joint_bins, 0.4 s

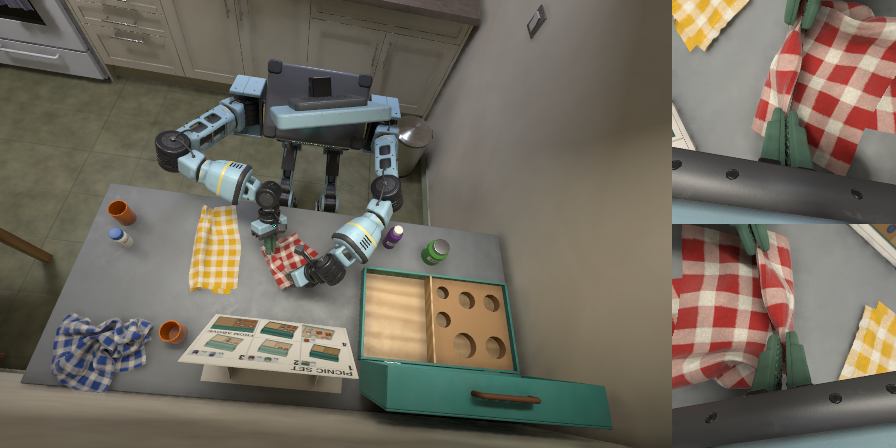R joints 145 33 -102 114 -112 74 39, 583 -103 51, 55 6 -83, 62 -69 37, 6. L joints 141 5 -113 46 -33 71 -113, 661 -25 49, -12 -55 -83, -63 69 -37, 2. Torso joints 225. Base. Camera 973 3 1111, -44 10 -90, -6 99 13

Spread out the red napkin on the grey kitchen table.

127 129 127 128 125 127 128 11 126 125 128 123 128 129 127 0 128 128 128 128
